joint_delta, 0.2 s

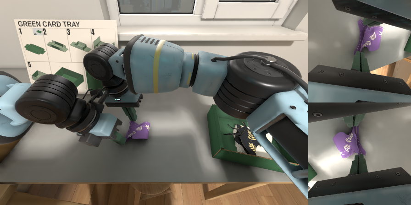R joints 132 -8 -92 69 97 -102 -90, 499 76 810, -6 -21 -98, 21 95 -22, 2. L joints 122 50 -82 133 90 -71 68, 410 103 809, 6 -41 -91, -25 -89 39, 2. Torso joints 247. Base. Head 0 46. Camera 242 0 1148, 70 0 -72, 0 -100 0

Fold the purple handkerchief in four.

R493495496493494505502498 L488511497503489511484498 B500500500
